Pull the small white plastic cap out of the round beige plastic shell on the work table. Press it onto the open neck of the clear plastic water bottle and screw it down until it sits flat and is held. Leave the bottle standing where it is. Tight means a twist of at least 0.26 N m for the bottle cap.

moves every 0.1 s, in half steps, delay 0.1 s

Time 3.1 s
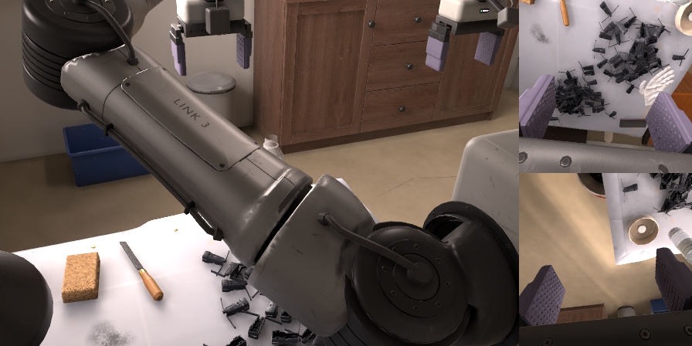C531 R589572465500600500406500466094e669540451 L484571454500600500594500534094e456538378

hold
B500498505
B500492518
B500484535
B499477551
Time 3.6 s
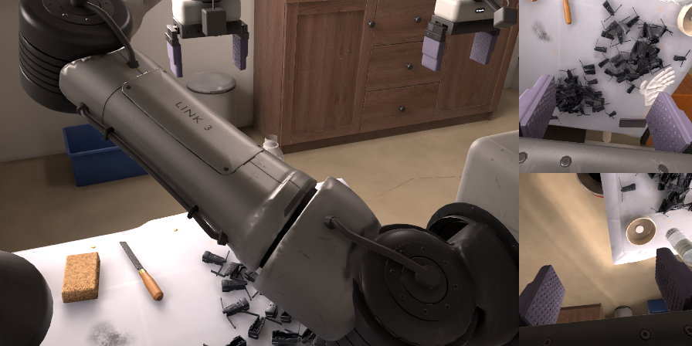C531 R587572466500600500407500463094e667540453 L481571451500600500593500537094e457538376

B498472561
B497470567
B496470566
B495473560
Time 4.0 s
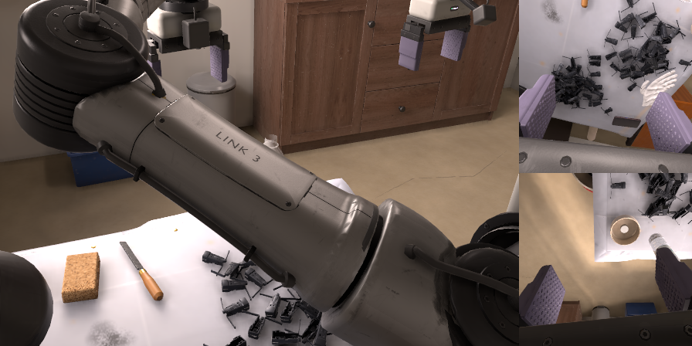C531 R576572468500600500415500447094e658540469 L475571434500600500585500553094e463538357

B495479549
B496486534
B498494516
hold
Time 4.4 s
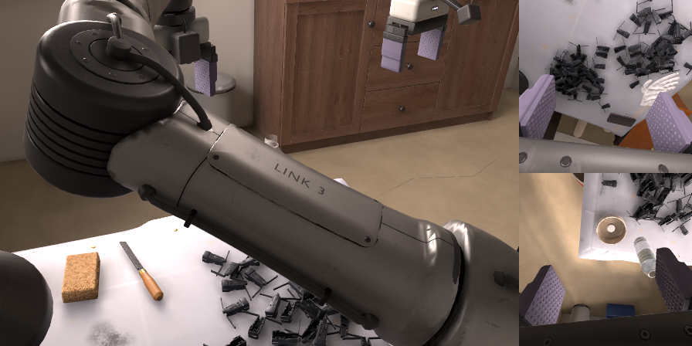C531 R568572467500600500423500436094e648540480 L472571420500600500577500564094e472538340

hold
hold
hold
hold
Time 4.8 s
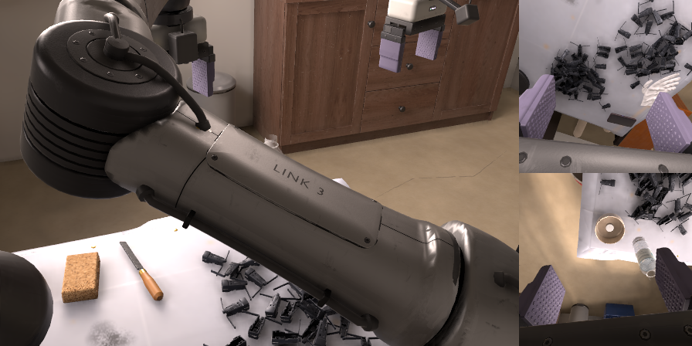C531 R568572467500600500423500436094e647540480 L472571420500600500577500564094e472538340

hold
hold
R494512509500490500460 L509492519510506500500
R489524518500480500460 L517484537518512501500
R486534525500472500460 L523480552526516501500
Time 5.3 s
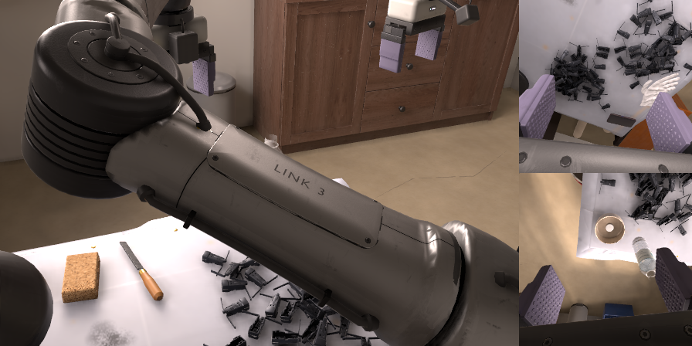C531 R567573467500600500425500434094e647541480 L472571422500600503578498563094e472538340

R483538527500466500500 L525482561531518502500
R481542529500464500460 L527486562534520503500
R481546529500464500464 L528492559532520504500
R484548526500466500500 L525498558531520502500e499510513
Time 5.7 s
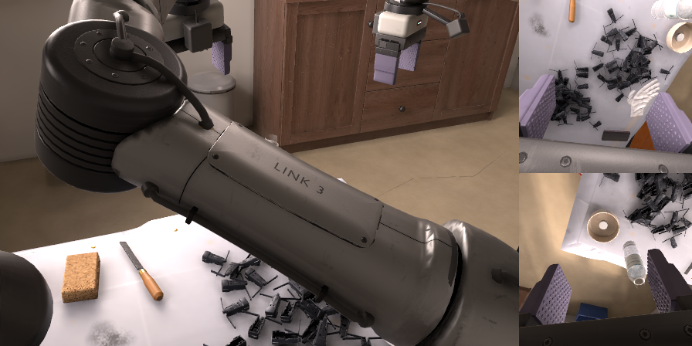C531 R564581473500600500442500419075e644546482 L478567434500597524585488550094e472539343

R484550526500466500500 L525504558533520501500e497514510
R484550526501466502500 L526510556533520501500
R483552525501464502500 L526516553533520501500
R483554525500466500500 L525520551534520503500
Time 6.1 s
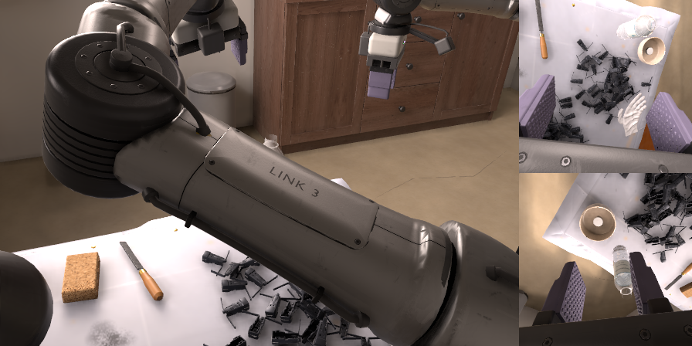C531 R560592479500600500465500406048e641553484 L483568446504589545592479533094e472543346

R486556525500466500500e488522504 L525526551534520503500
R488558524500466500500 L524534550531520502500
R486560522500464500500 L522540548533520501500
R485562521500464500500 L523546545533520501500
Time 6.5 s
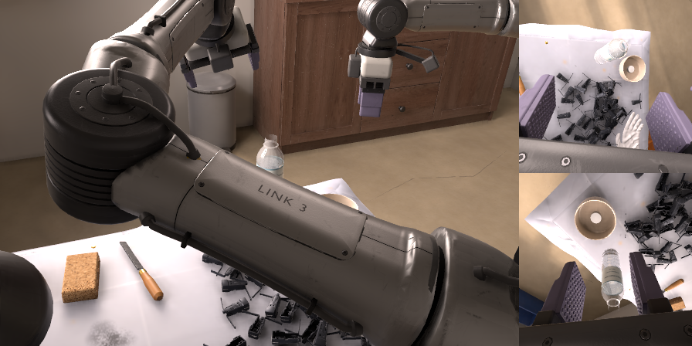C531 R557603484500600500490500401048e639559485 L488573457510576564596475514094e470551348

R485564521501466502500 L522552544533520501500e493554510
R488566521501466502500 L522558544532520504500
R488568521500466500500 L521564542532520504500
R488568521500466500500 L521570539533520501500
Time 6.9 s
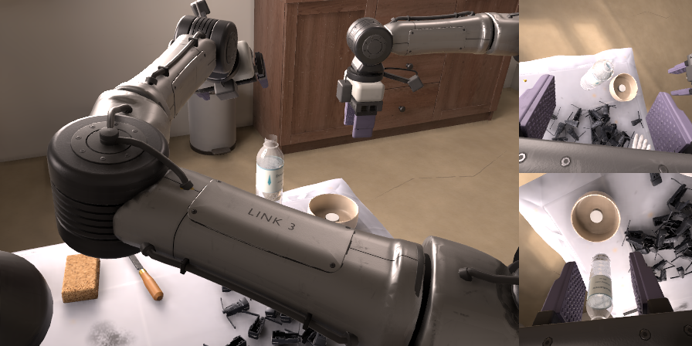C531 R554617488500600500516500401048e636566486 L493584467520559578597476493094e468563351

R489570518501464502500 L520576538533520501500
R490574517501464502500e483532500 L520582535533518501500
R490576517500466500500 L520588535533518501500
R490576517500466500500 L519594533531520502500
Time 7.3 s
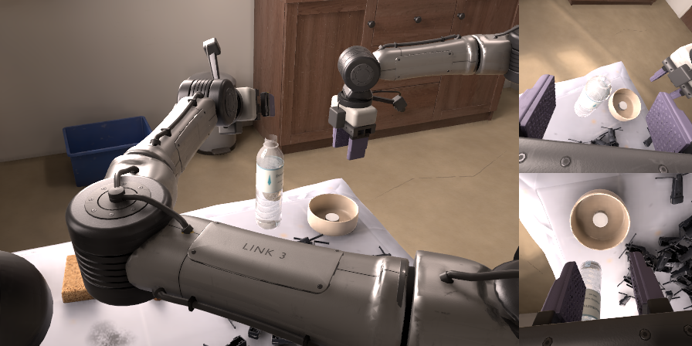C531 R552632493500600500541500409048e632574486 L497600475532540586595481474094e469582355

R491576514500466500500 L518600531531520502500
R492572513501468502500 L517598527531518502500
R492572513501470502500 L515600524530516503500
R494562512500474500500 L513590518525514504500e579602527
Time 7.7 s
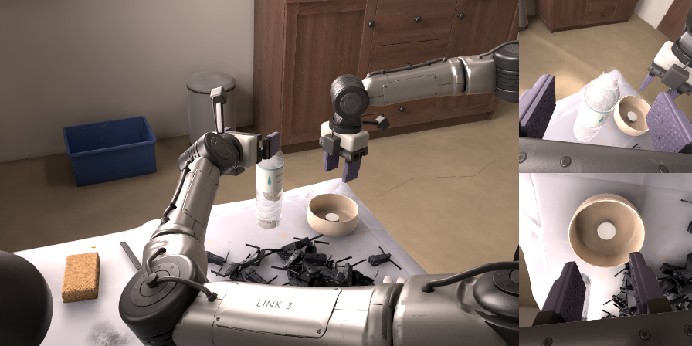C531 R549648496500600499562500422048e628583485 L501620482544521588590490458094e481614360

R494552509500478500500e484522495 L511578515521512502500e567568528
R495536506501484502500 L507554513516508501500
R496524505503490500500 L504536509511506502500
L502518503
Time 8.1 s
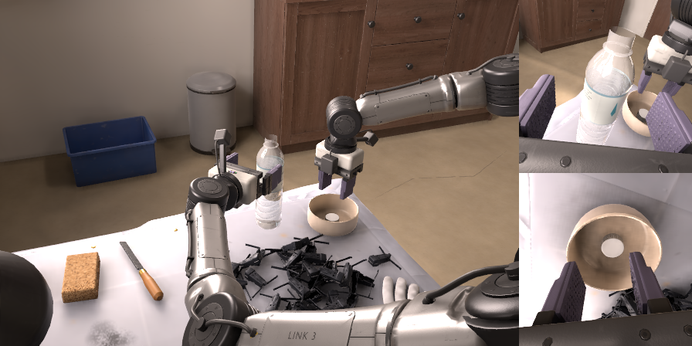C531 R548660498500600499574500433048e625588483 L503636485551508586586498449094e495630365

R498504501
hold
R499500498
hold
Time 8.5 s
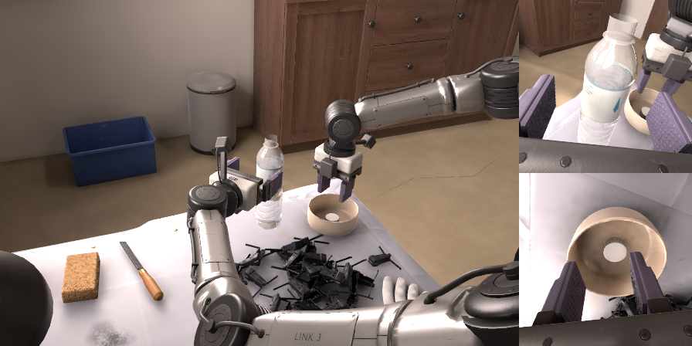C531 R548661498500600500576500434048e624589483 L504639485552506585585500447094e498631366

hold
R499516488 L513506515
R498534477 L526514528
R498550477497498500500 L534516540
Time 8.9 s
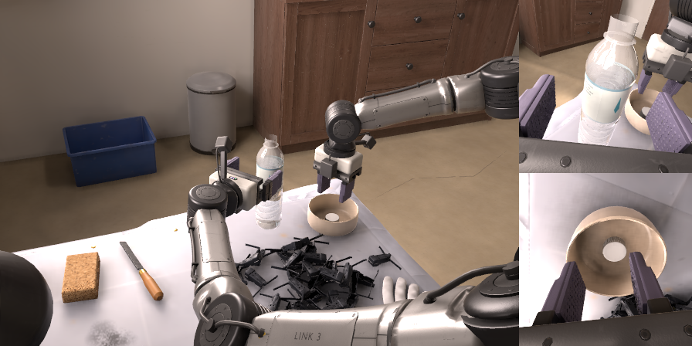C531 R548662497500600500575501434048e624590483 L504639486552506585585500448094e498631368

R499554486 L533516543501500502480
R500550493 L527512540
R500540497500500500494 L521510532
R499526498 L511506519
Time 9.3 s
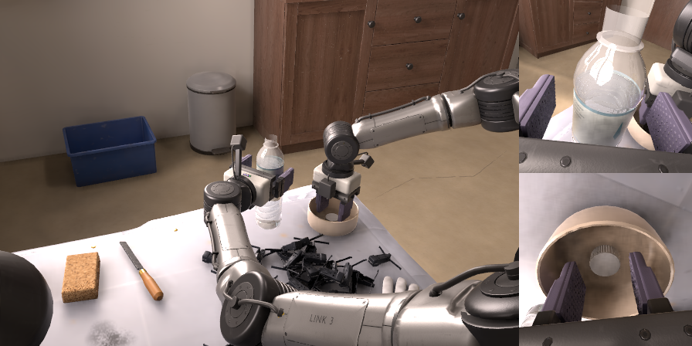C531 R548673494500600499576499435048e622596481 L511642495553506585585501447094e506629377

R499514498500500500479 L504502509
R499508498 L501500504
hold
L501502502
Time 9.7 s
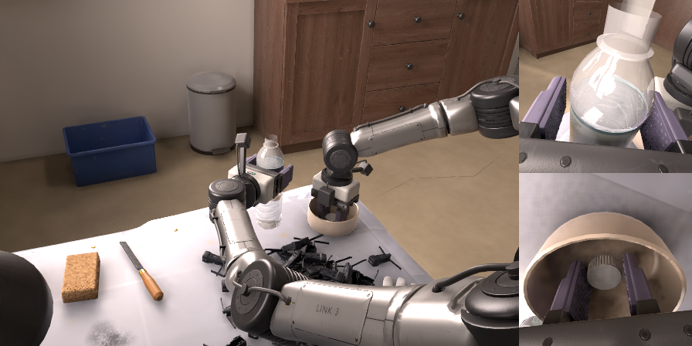C531 R548677493500600499576499435032e621598480 L513643498553506585585501447074e509628380

hold
hold
hold
R500482500503494500504e506482505 L501500502500500500495
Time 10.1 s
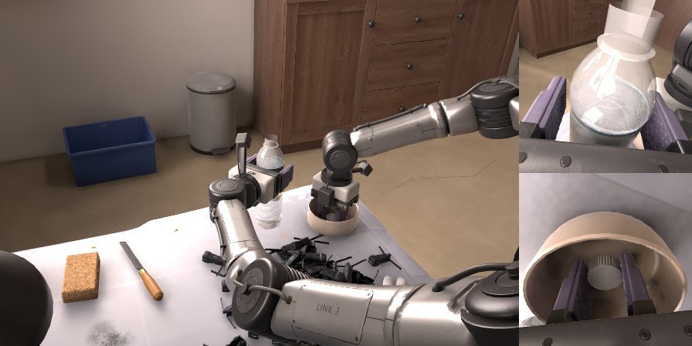C531 R547677493500600499576499435031e621598480 L513643498552506585585501447074e509628381

R500458500503484500500e507470510
R500426503501474502500e515454514
R501404502500468500500e521446515
R501392502500464500500e522442514 L501500502
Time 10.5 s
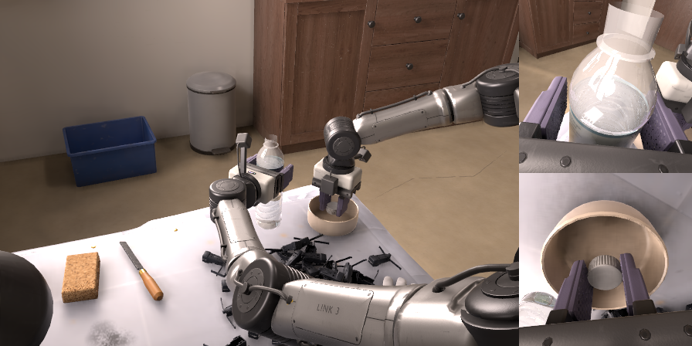C531 R548666493499600501584501446031e623593482 L513643498552506585585501447069e509628381

R499394498499464498500e514442509 L500500500500500500495
R499394498499464498500 L500500500
R499394498500464500500 L500500500500500500495
R500394500500464500500
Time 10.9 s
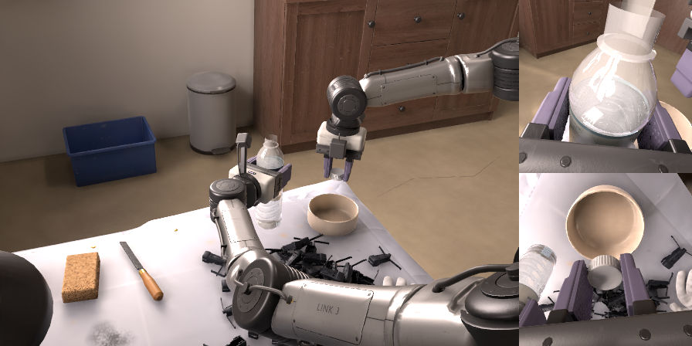C531 R548643493500600500595500470031e627580485 L513643498552506585585501447060e509628381

R498394501500462500500e506448501 L500500500500500500495
R493394500500462500500e496446498
R480400500499464498500e483450493
R447430499499464498500 L500500500500500500495
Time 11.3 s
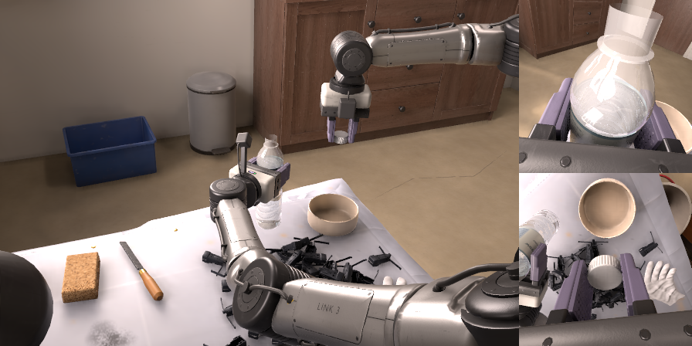C531 R547620493499600500600501498031e628569485 L513643498553506585585501447056e509628381

R416462499500464500500
R397490501500464500500
R395502502501464502500 L499500498499500498495
R406506499503464500500 L500500500500500500495
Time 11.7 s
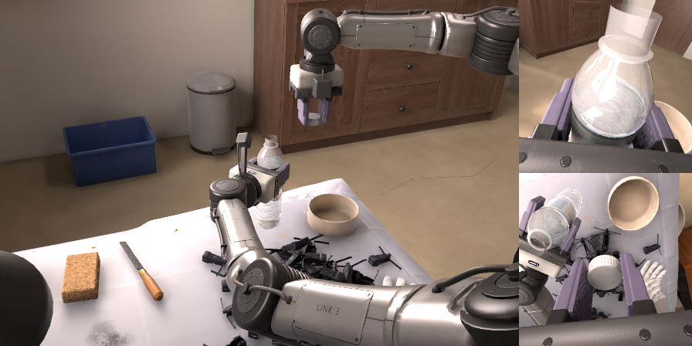C531 R529613493500600499597500524031e612566480 L513643498553506585585501447054e509628381

R421506500503464500500 L500502500500500500504
R440508502501466502500
R455506503501470502500
R472504503502478499500
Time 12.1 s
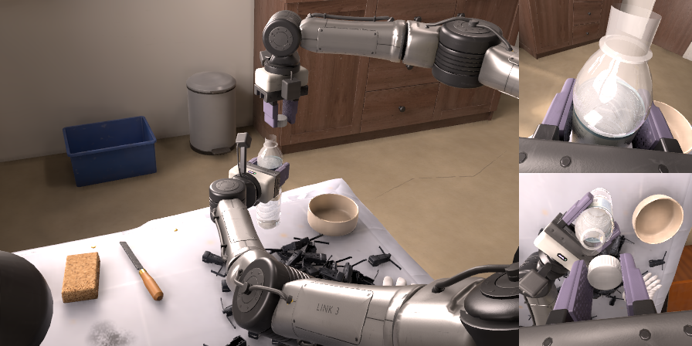C531 R514614493500600500588500548031e593568470 L513643498553506585585500447053e509628381

R486502501502486499500
R494502499
hold
L500502500500500500504
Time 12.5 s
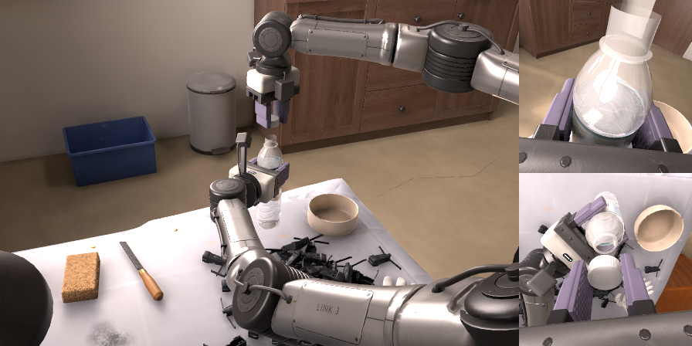C531 R511614494500600501583500556031e588569467 L513643498553506585585500447053e509628381

hold
hold
hold
hold
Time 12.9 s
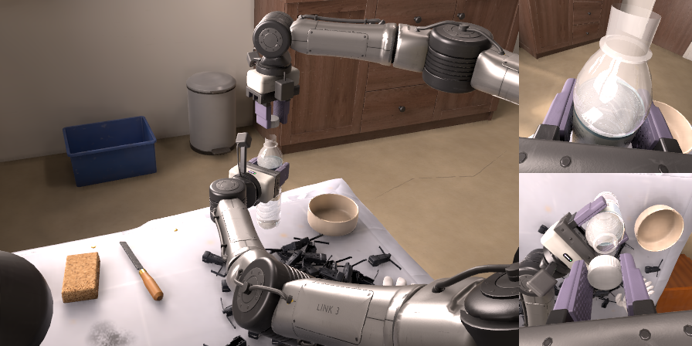C531 R511614493500600501583500556031e588569467 L513643498553506585585500447052e509628381

hold
R500502500500500500490
R500508500
R500512500
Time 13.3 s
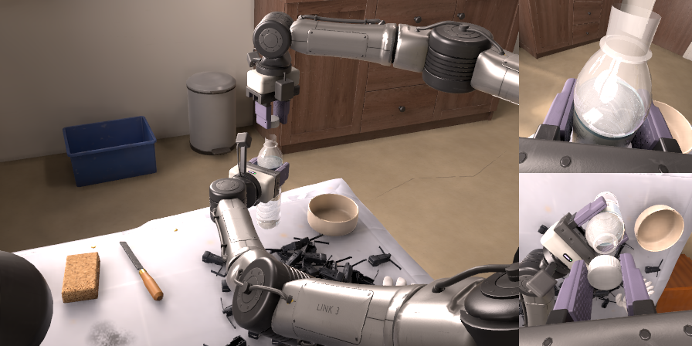C531 R511615493500600501583500556031e588569467 L513643498553506585585500447052e509628381

R500512500
R500510500e500500500
R500512500e500500500
R500512500e503504500
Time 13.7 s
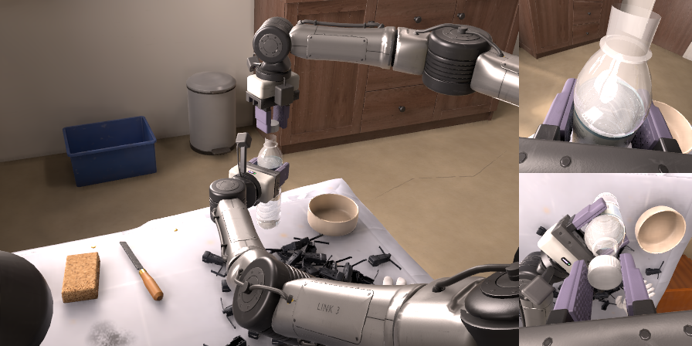C531 R511617493500600501583500556031e588570467 L513643498553506585585500447052e510628381

R500512500e500504500
R500510500
R500510500
R500512500
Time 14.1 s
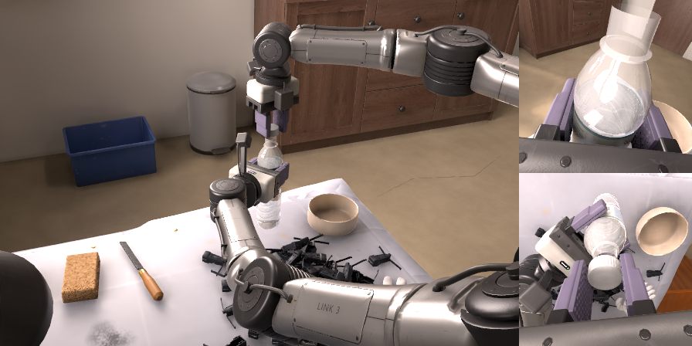C531 R511620493500600501583500556031e588571467 L513643498553506585585500447052e510628381

R501512502
R500512500
R500512500
R500512500
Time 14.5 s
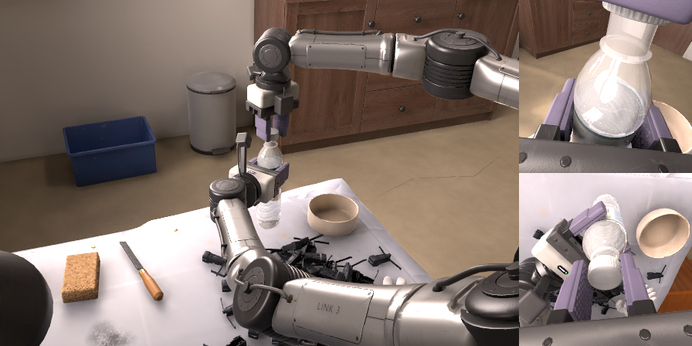C531 R511622494500600501583500556031e588572467 L513643498553506585585500447052e510628381

R500512500
hold
hold
hold
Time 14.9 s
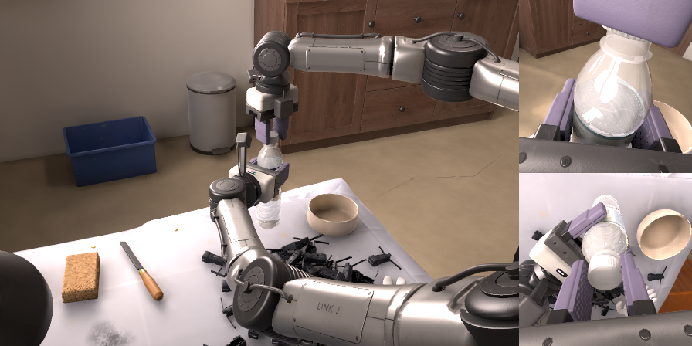C531 R511624494500600501583499556031e588574467 L513643498553506585585500447052e510628381

R500504500498516501500
R500504500500546503500
R500504500501572502500
R499504498500584500500
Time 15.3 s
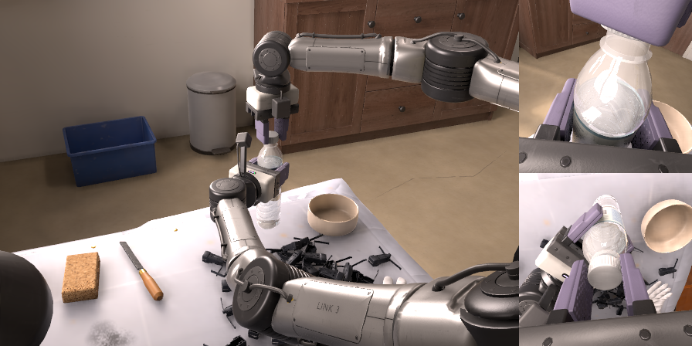C531 R511624494500600500593500537031e588574467 L513643498553506585585500447052e510628381

R499504498500588500500
R500502500500590503500
R500502500500592503500
R500502500501592502500
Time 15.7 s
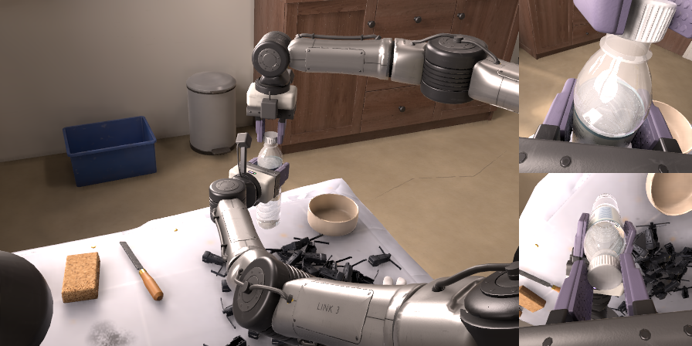C531 R511624493500600500596500474031e588574467 L513643498553506585585501447052e510628381

R500504500501590502500
R500504500501590502500
R500504503501590502500
R500504500501588502500
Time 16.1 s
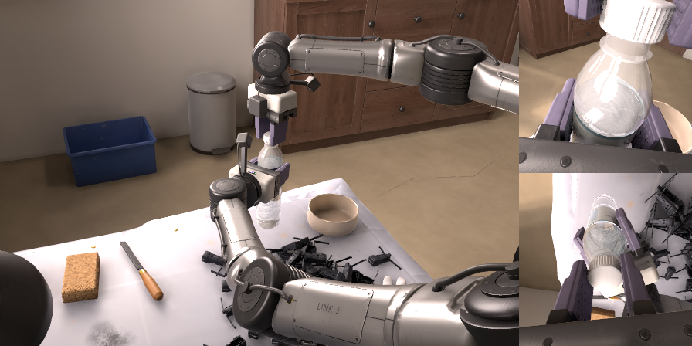C531 R510624494500600500560500420031e588575467 L513643498553506585585501447052e510628381

R501504502501590502500
R501504502501590502500
R501504502501590502500
R500504500501590502500
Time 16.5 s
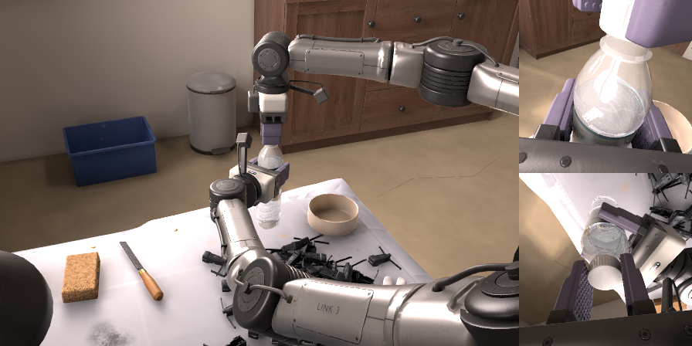C531 R510624494500600500498500400031e587576467 L513643498553506585585501447052e510628381

R501504502500590500500
R501502502500588500500
R503504500502588499500
R502504499502590499500
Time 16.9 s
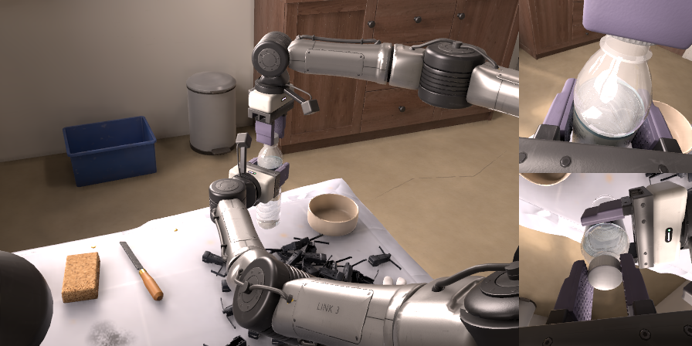C531 R510624494500600500438500422031e587577466 L513643498553505585585501447052e510628381

R503504500500590500500
R503504500500590500500
R502504499502590499500
R502504499502590499500
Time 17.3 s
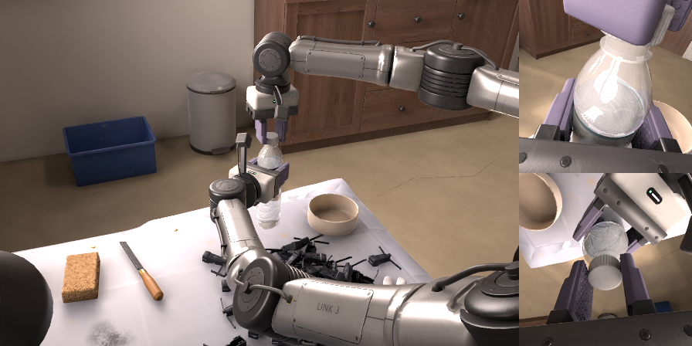C531 R510624494499600500403499476031e588578467 L513643498553505585585500447052e510628381

R502504499500590500500
R502504499500590500500
R503504498500590500500
R502504499499582498500
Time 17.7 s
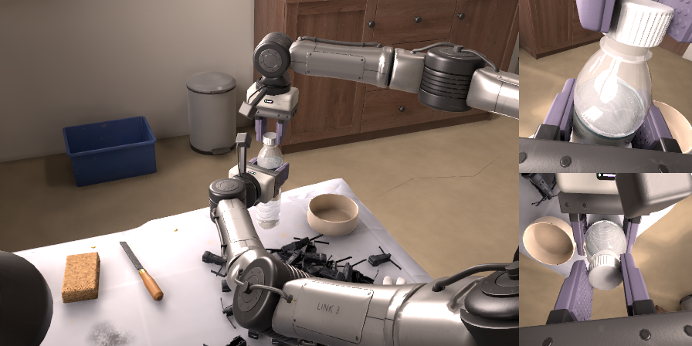C531 R510624494499600501409499541031e588579467 L513643498553505585585500447052e510628381

R502504499499572498500
R500504497500558500500
R500504497500546500500
R502504499499534498500
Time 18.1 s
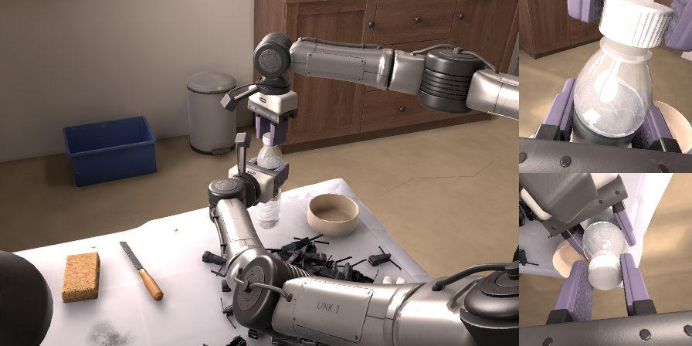C531 R511624494499600501438499578031e588580467 L513643498554505584584500446052e510627381

R502504499500524500500 L500500500
R502504499500514500500
hold
hold
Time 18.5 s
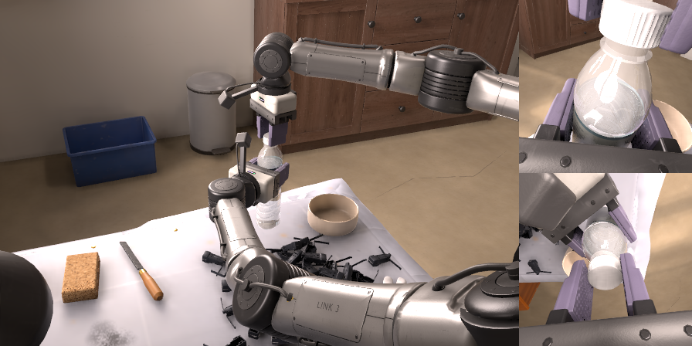C531 R511624494500600501448499586031e588581467 L513643498554506584584500446052e510627381

R502500499500500500500
hold
hold
hold
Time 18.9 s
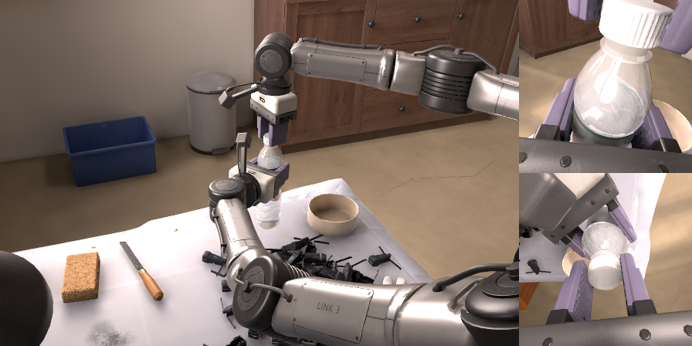C531 R511624494499600501448499585031e589581467 L513643498554506584584501446052e509627381

R500500500500502500510 L498500501499498498516
hold
hold
L500500500500498500500
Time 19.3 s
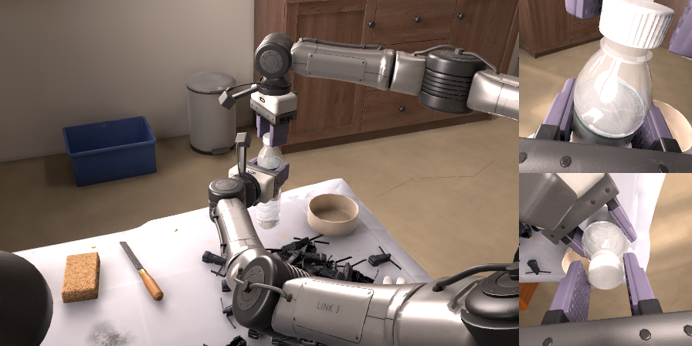C531 R511625494499600501448499585041e589581467 L513643498553506584585500447056e509627381

L500502500
hold
R499500498500500500540 L500500500500500500526
R500488500497502500540 L491492484
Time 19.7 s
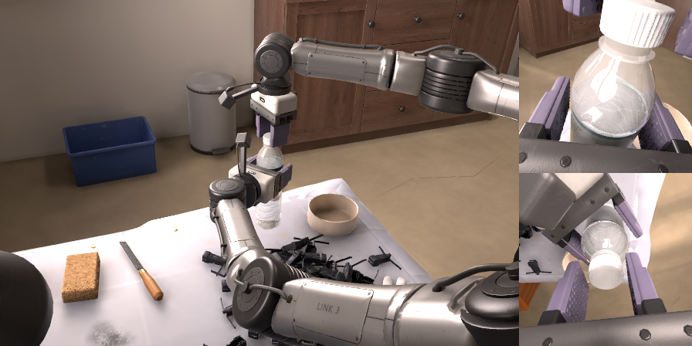C531 R511624494499600501448499586045e589581467 L513643498553506585585500447072e509628381

R498468501497504500540 L475480462
R497448500500502500535 L457468437
R496434498 L448458422
R498434501500500500500 L451460422e435506417
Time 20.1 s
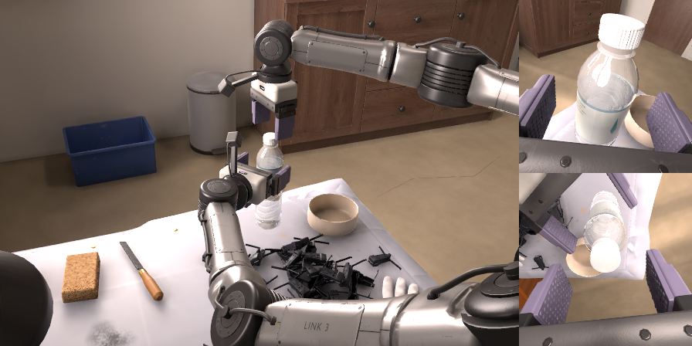C531 R511617494500600501450499586081e588578467 L507638489553506585585500447094e502631372

R501442502 L459466433e445498431
R503464500 L478478459
R501484502 L491490484
L502498499
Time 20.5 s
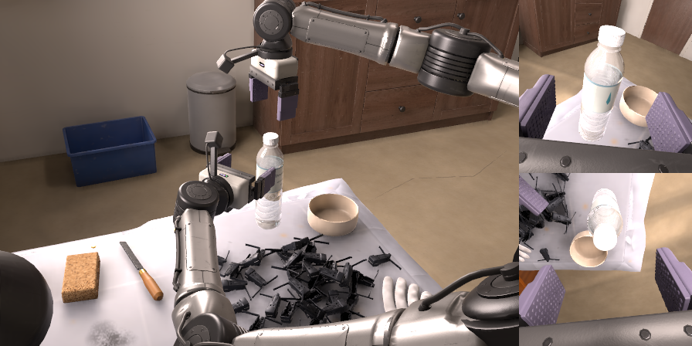C531 R511606494500600500450499586094e587571466 L500632477553506585585500447094e491631358

hold
hold
hold
hold
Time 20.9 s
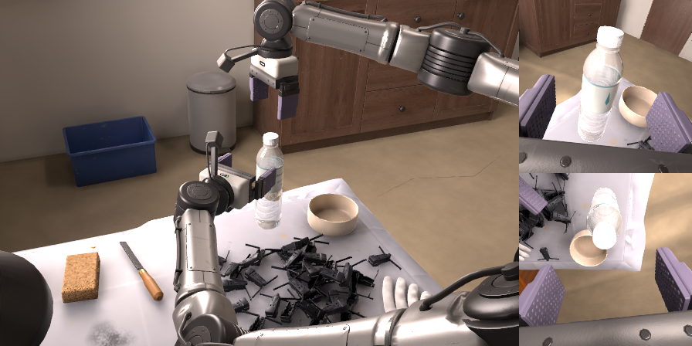C531 R511606494500600500450500586094e587571466 L500632477553506585585500447094e491631358

hold
hold
hold
hold
